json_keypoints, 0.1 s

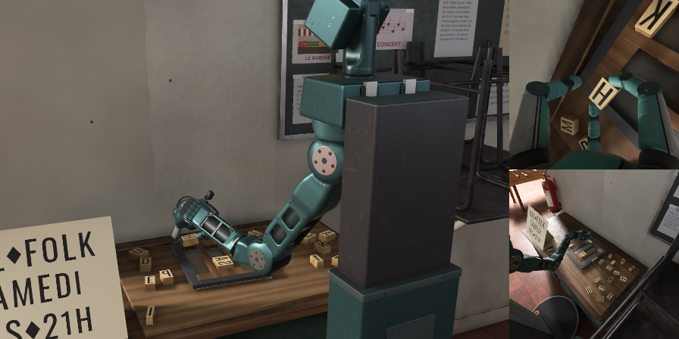R 692 125 86, 60 -18 -78, -79 2 -61, 51, tips 0 -32 151, 30 18 153, -30 18 153. Base. Camera -847 669 765, 86 -43 -28, -45 -89 1
{"arm": {"points": [620.2, 146.2, 179.9, 720.2, 124.0, 107.9, 663.8, 125.8, 64.3], "thumb": [0.0, -31.7, 151.5], "index": [30.3, 17.5, 152.5], "middle": [-30.5, 17.6, 152.5]}, "base": [0.0, 0.0, 0.000]}

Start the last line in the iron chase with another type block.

{"arm": {"points": [621.2, 146.5, 174.8, 715.3, 124.5, 98.3, 670.7, 125.9, 63.8], "thumb": [0.0, -31.5, 151.4], "index": [25.5, 14.2, 150.6], "middle": [-25.6, 14.2, 150.7]}, "base": [0.2, 0.0, 0.000]}
